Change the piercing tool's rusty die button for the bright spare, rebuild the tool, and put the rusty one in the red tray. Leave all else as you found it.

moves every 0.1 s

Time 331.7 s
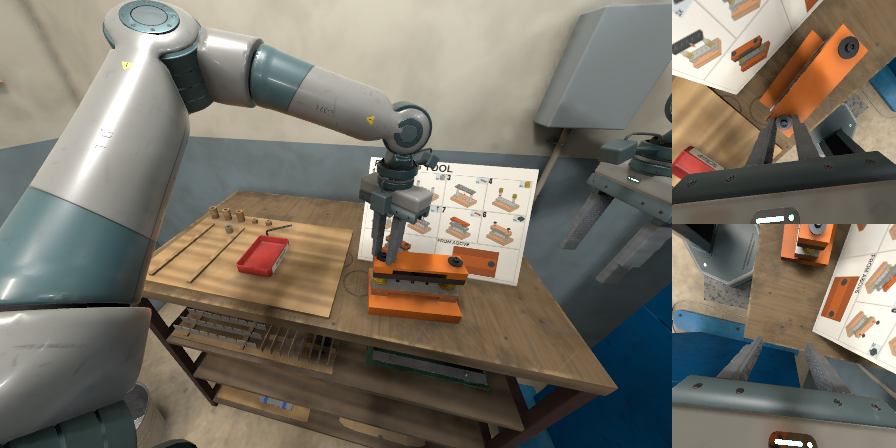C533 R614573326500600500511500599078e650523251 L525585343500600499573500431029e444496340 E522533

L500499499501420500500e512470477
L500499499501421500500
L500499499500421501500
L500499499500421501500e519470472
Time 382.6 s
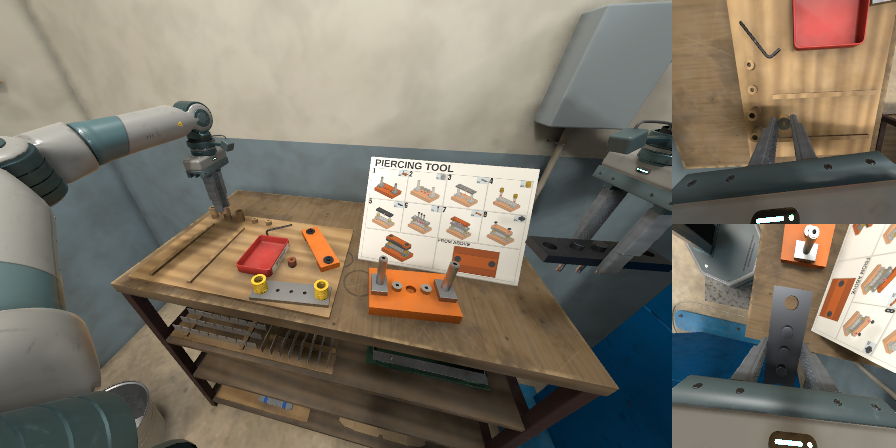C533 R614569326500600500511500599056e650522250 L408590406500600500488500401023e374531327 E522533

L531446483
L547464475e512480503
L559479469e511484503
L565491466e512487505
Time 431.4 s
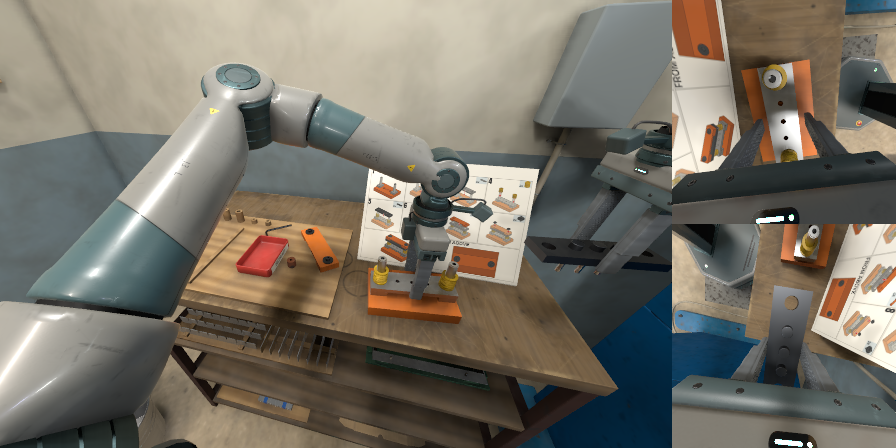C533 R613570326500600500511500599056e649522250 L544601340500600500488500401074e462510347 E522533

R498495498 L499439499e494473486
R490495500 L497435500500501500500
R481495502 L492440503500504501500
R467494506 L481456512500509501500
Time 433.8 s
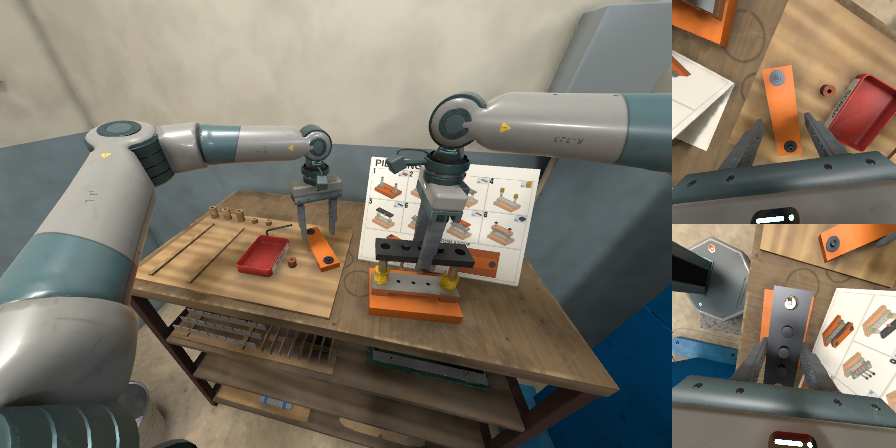C533 R544582340500600500511500599056e614516290 L486601383500600500408500460074e409530348 E522533

Re499505503
hold
hold
hold
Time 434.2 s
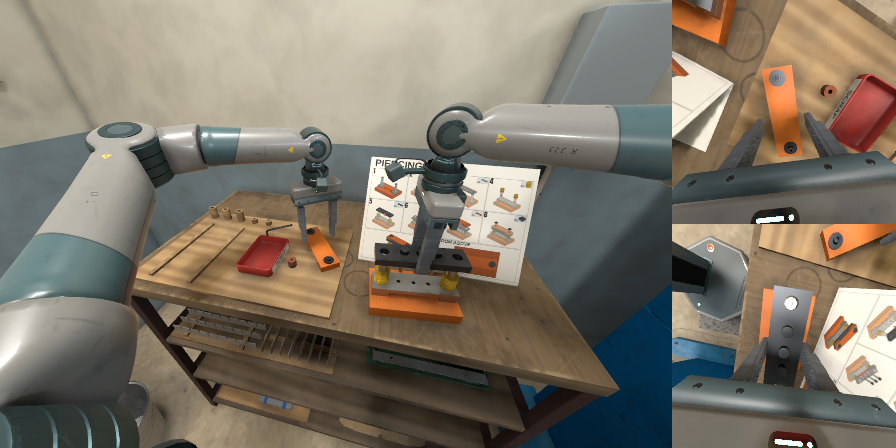C533 R544585340500600500511500599056e614517290 L486602383500600500408500460074e409531348 E522533

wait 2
R501495498 L501498498
R502495497
hold
L501498498
hold
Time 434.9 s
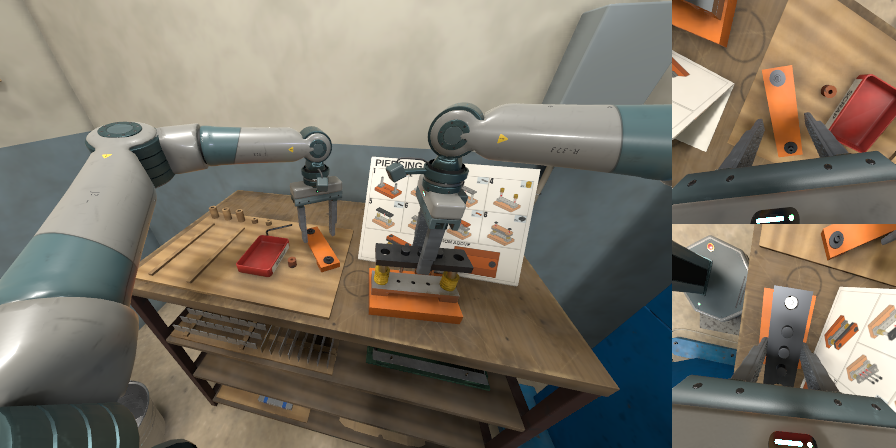C533 R545585340500600500511500599056e614517290 L486602383500600500408500460074e409530348 E522533

hold
R500498499
R500500499
R500501500
R500499501
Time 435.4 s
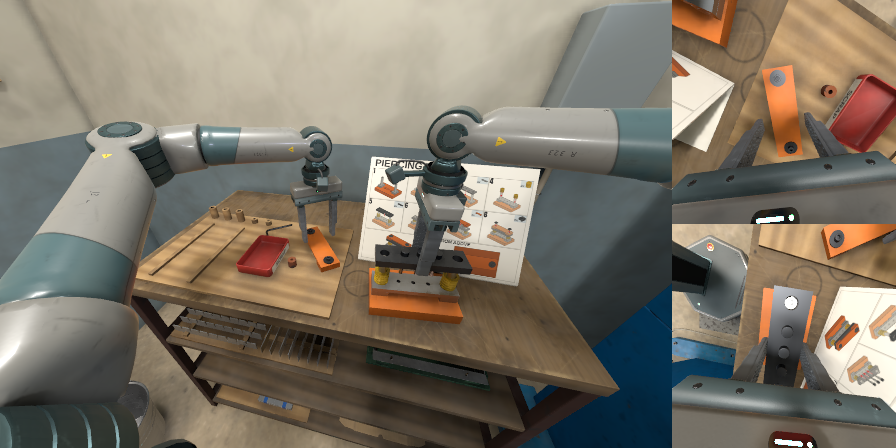C533 R545587340500600500511500599056e614518290 L486602383500600500408500460074e409530348 E522533

R499497499
R498496497
R500496495
R503496496
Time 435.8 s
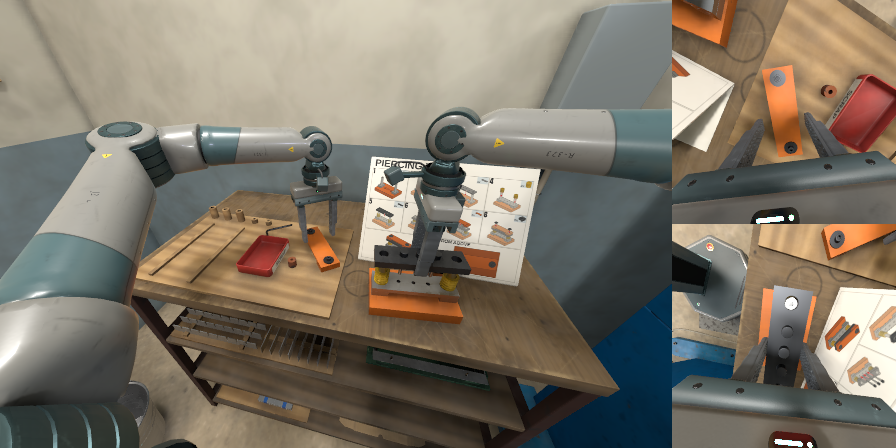C533 R544587340500600500511500599056e614518290 L486602383500600500408500460074e409530348 E522533

R503496499
R502496501
R499496500
R497496498
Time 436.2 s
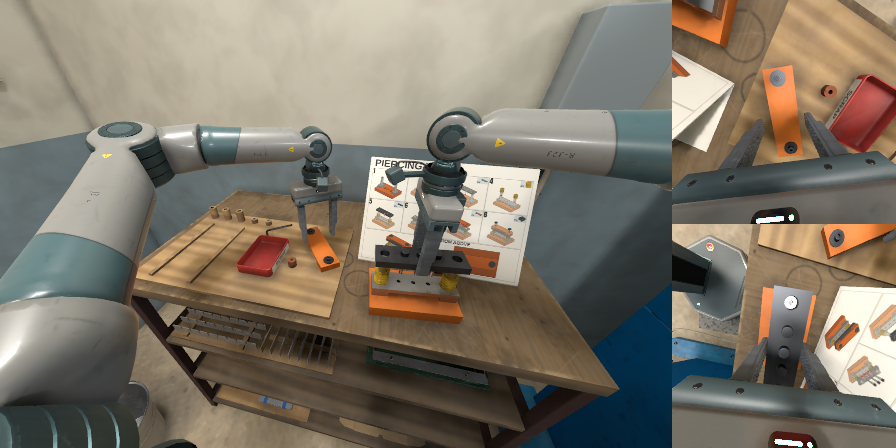C533 R545587340500600500511500599056e614519291 L486602383500600500408500460074e409530348 E522533

R499496496
R501496495
R502497497
R502497499
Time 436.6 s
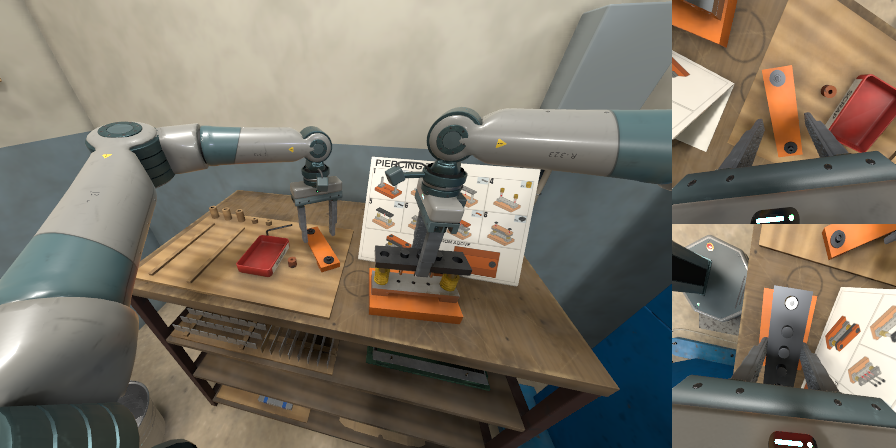C533 R545587340500600500511500599056e615518290 L486602383500600500408500460074e409530348 E522533

hold
hold
hold
R500498499
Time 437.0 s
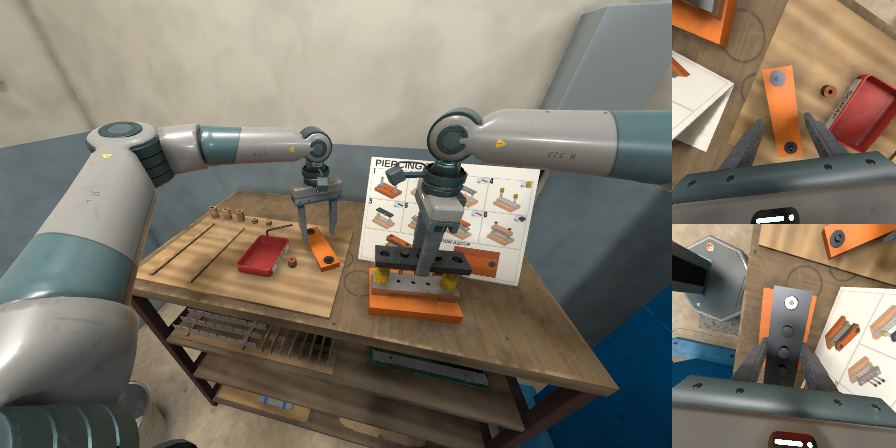C533 R545587340500600500511500599056e615519290 L486602383500600500408500460074e409530349 E522533

hold
R500495498
hold
hold
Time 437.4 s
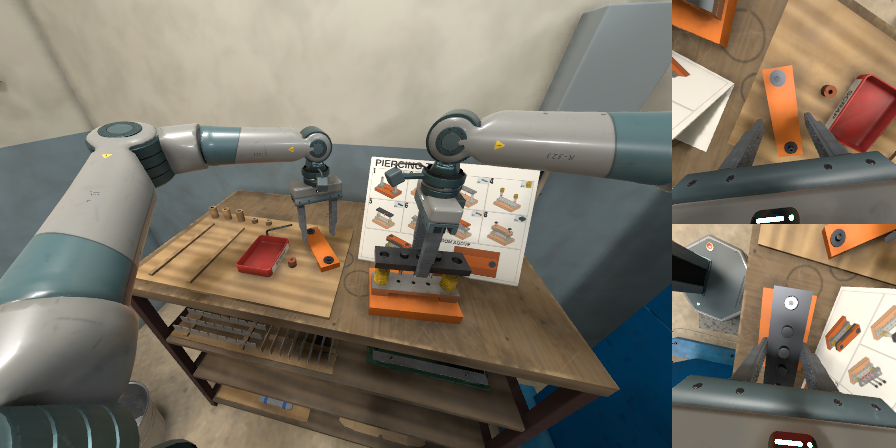C533 R545588340500600500511500599056e615519291 L486602383500600500408500460074e409530348 E522533

hold
R500494498
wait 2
R500495498
R500497498
R500502498
R501507498e498505504
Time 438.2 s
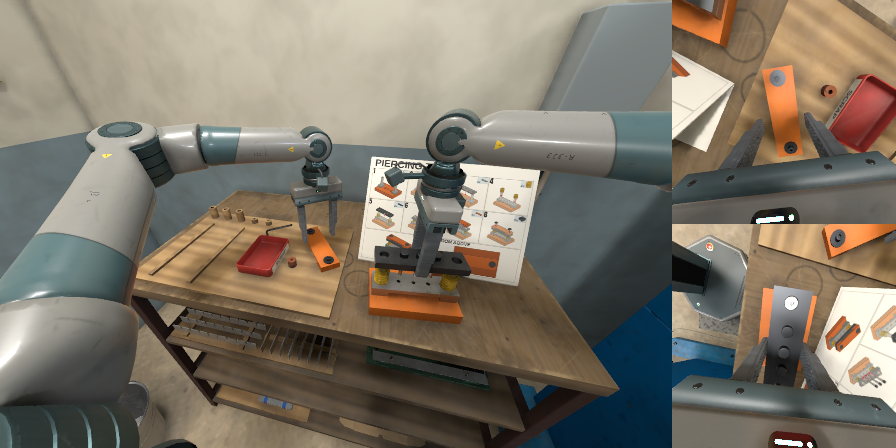C533 R544588340500600500511500599056e615519291 L486602383500600500408500460074e409530348 E522533

R501512498e499508505
R501514498e499509505
R500512498e498508505
R500508498e498506504
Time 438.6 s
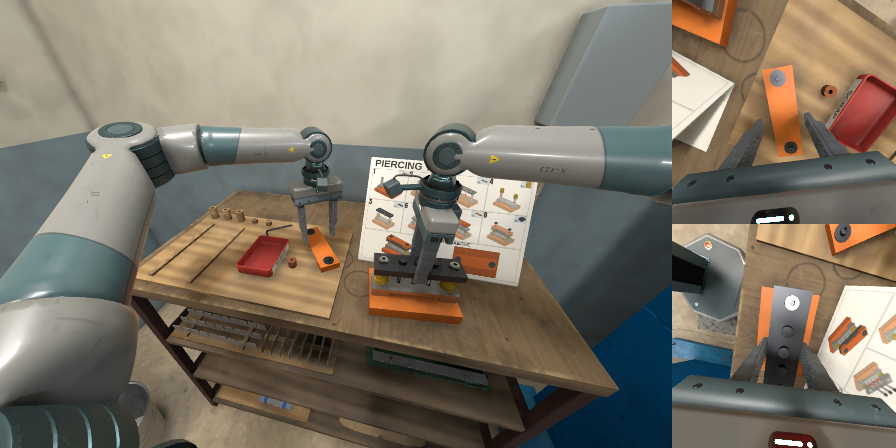C533 R545593340500600500512500599056e615522291 L486602383500600500408500460074e409530348 E522533

R500503499e498504503
Re497502503
hold
hold
hold
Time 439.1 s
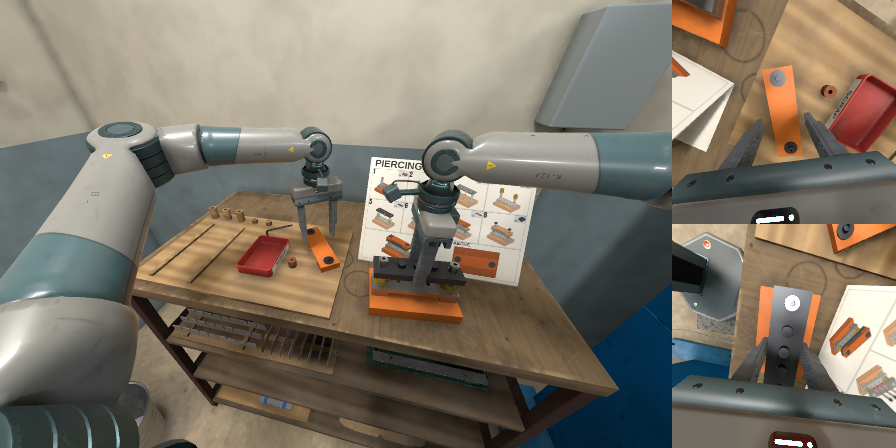C533 R544595340500600500511500599056e615523292 L486602383500600500408500460074e409530348 E522533

R501500498500500500518 L500506498500499500500
R501498498 L500514497500498500500
R501489498 L499520497
R501477498 L500524498500498500500
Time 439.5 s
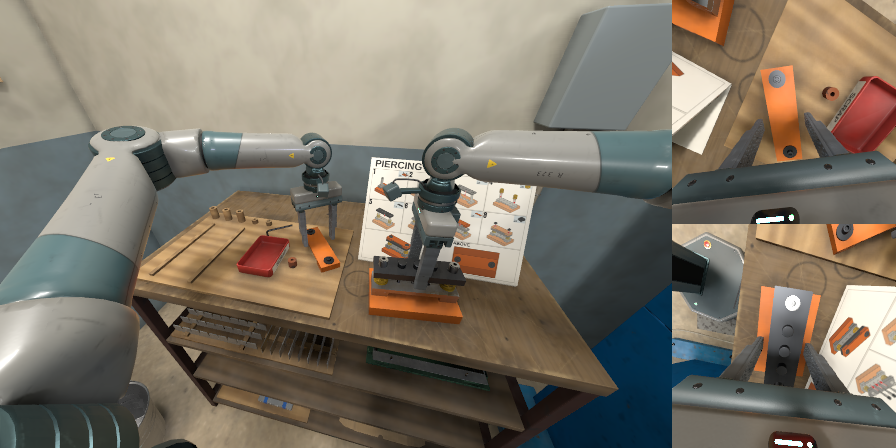C533 R545594340500600500511500599074e615522292 L486606383500600500409500459074e409532349 E522533

R501460499e494479494 L500523499
R503450498500499500500 L501520498
R513452495500494500500 L500513498
R526462492500487500500
